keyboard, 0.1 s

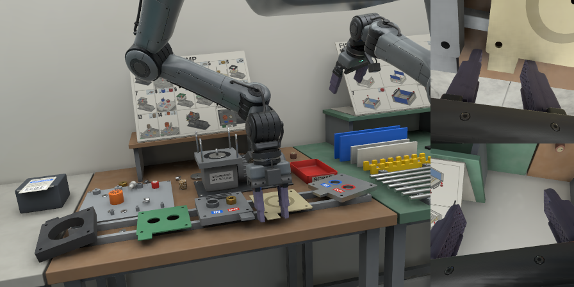R 416 133 1181, -5 79 61, -90 23 -37, 94. L 104 381 783, 3 99 -16, 99 0 17, 48. Base. Camera 1268, -2 24 97, 100 9 0

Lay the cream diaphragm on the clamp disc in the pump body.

L> x40
